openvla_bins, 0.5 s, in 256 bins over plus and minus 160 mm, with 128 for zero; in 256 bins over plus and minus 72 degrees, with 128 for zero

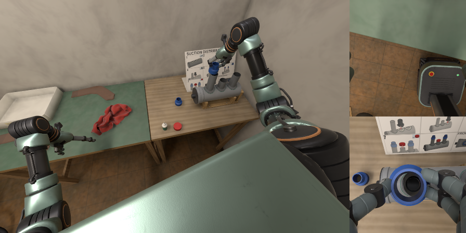R 230 -294 660, -11 8 99, 97 -20 12, 31, tips 0 -24 144, 12 23 145, -12 24 146. L -511 153 612, -4 49 87, 91 -34 23, 126, tips 0 75 145, 12 -74 147, -12 -74 147. Base. Head -24 56. Camera 714, 0 -55 -83

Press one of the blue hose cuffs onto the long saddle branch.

137 128 133 126 128 129 32 128 128 128 128 128 128 128 128 128 128 128 128 128 128 128 255 128 128 128 128 128 128 128 128 128 128 128 128 128 128
